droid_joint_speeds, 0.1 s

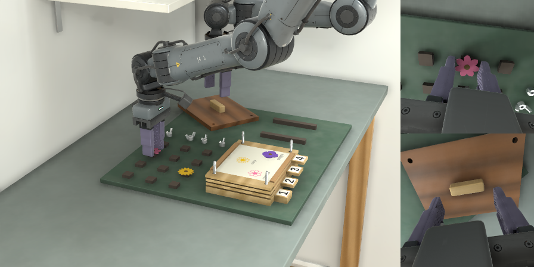R joints 10 1 4 79 -23 -89 -34, 489 -246 90, 0 0 -100, 80 -60 0, 74. L joints 25 -9 -19 48 -1 -74 18, 523 65 35, 0 0 -100, -6 -100 0, 35. Torso joints 741. Base. Camera -207 1351 737, 39 -83 -41, -91 -42 -1

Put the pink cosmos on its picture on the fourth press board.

[0.02, 0.00, 0.00, -0.01, 0.00, 0.00, 0.00, 0.21, -0.63, 0.19, -0.10, 1.18, 0.06, -0.51, 0.06, 0.65, -0.001, 0.000, 0.000, 0.00]
